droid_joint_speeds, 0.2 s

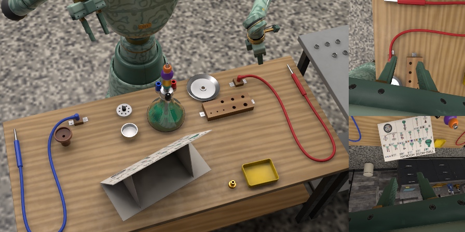R joints 104 57 -53 117 128 -120 -99, 466 -240 591, 61 21 -76, -33 94 -1, 43. L joints 65 63 -64 104 104 -121 -24, 461 410 252, 5 26 -96, 98 -20 0, 42. Torso joints 368. Base. Camera 1537 -361 1719, -51 19 -84, 31 95 3

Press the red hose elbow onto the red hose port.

[-0.01, 0.00, 0.00, 0.00, 0.00, 0.00, -0.01, 0.61, -0.01, -0.02, -0.06, 0.01, -0.03, -0.02, 0.27, 0.62, 0.000, 0.000, 0.000, 0.00]
